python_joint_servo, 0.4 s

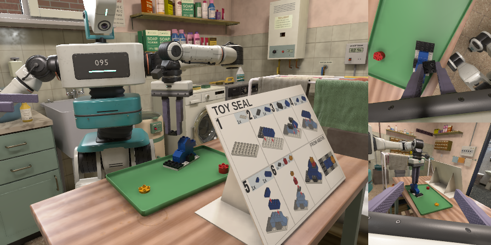R joints 17 48 4 103 -49 80 -60, 424 -192 257, 9 99 -7, 100 -9 0, 128. L joints 96 59 -88 125 -84 94 35, 366 229 120, 1 -1 -100, -53 -85 0, 30. Torso joints 332. Base. Camera 1170 96 358, -95 20 -25, 22 98 -4
right.servo_j([0.303, 0.830, 0.063, 1.796, -0.851, 1.402, -1.051])
right.gripper.move(0.128)
left.servo_j([1.667, 1.029, -1.528, 2.181, -1.460, 1.635, 0.603])
left.gripper.move(0.030)
torso.move(0.332)
base.move(0.000, 0.000, 0.000)

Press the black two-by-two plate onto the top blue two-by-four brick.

right.servo_j([0.302, 0.830, 0.063, 1.796, -0.852, 1.402, -1.053])
left.servo_j([1.662, 1.253, -1.554, 2.249, -1.483, 1.636, 0.142])
left.gripper.move(0.001)
